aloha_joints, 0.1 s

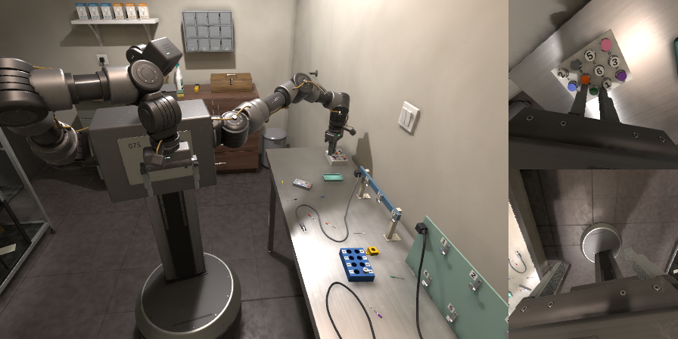R joints 133 -2 -82 113 -76 41 -147, 315 33 307, 0 0 -100, 0 -100 0, 110. L joints 66 125 -114 58 -57 34 62, -133 826 42, 0 0 -100, 53 -85 0, 21. Torso joints 671. Base. Camera 955 54 757, -80 26 -55, 30 95 1
[1.156, 2.177, -1.996, 1.008, -0.996, 0.589, 1.088, 0.19, 2.313, -0.034, -1.423, 1.964, -1.330, 0.717, -2.565, 1.00, 0.671, 0.000, 0.000, 0.000]

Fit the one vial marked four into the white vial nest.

[1.122, 2.191, -1.957, 1.026, -1.010, 0.594, 1.089, 0.19, 2.312, -0.032, -1.423, 1.967, -1.330, 0.716, -2.565, 1.00, 0.671, 0.000, 0.000, 0.000]
